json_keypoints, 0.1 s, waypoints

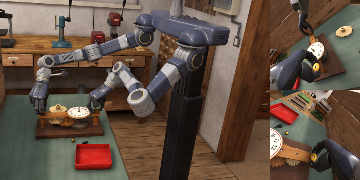R 657 -108 120, 0 0 -100, 48 88 0, 27, tips 16 26 124, 24 68 126, 6 67 125, -10 43 56, -22 42 51. L 404 -53 120, 1 0 -100, -100 5 -1, 27, tips 15 -26 124, 25 -68 125, 5 -66 126, -10 -42 56, -22 -42 51. Base. Camera 870 1187 777, -44 -81 -38, -89 45 9
{"right": {"points": [656.8, -107.8, 239.9, 645.3, -128.9, 120.0, 668.0, -87.7, 119.8], "thumb": [16.0, 25.6, 124.4], "index": [23.8, 68.1, 125.7], "middle": [5.5, 67.0, 124.9], "ring": [-9.9, 42.9, 55.6], "little": [-21.8, 41.9, 50.9]}, "left": {"points": [403.0, -52.9, 239.6, 380.4, -51.7, 119.5, 427.0, -54.1, 119.7], "thumb": [15.3, -25.6, 124.0], "index": [24.6, -68.2, 125.1], "middle": [5.2, -66.3, 125.6], "ring": [-9.8, -41.7, 56.2], "little": [-21.9, -42.2, 50.8]}, "base": [0.0, 0.0, 0.000]}

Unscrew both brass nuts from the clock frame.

{"right": {"points": [655.4, -105.8, 239.0, 633.0, -120.1, 119.2, 677.3, -92.4, 118.9], "thumb": [15.0, 23.0, 124.4], "index": [23.8, 69.7, 125.7], "middle": [5.5, 70.0, 124.8], "ring": [-9.8, 41.2, 61.1], "little": [-21.3, 40.2, 55.6]}, "left": {"points": [403.8, -52.5, 238.9, 381.8, -38.6, 118.9, 425.8, -66.3, 118.9], "thumb": [15.4, -23.6, 124.1], "index": [23.6, -70.8, 125.1], "middle": [6.2, -71.1, 125.6], "ring": [-9.7, -40.4, 62.0], "little": [-21.4, -40.0, 55.4]}, "base": [-0.1, -0.5, -0.001]}
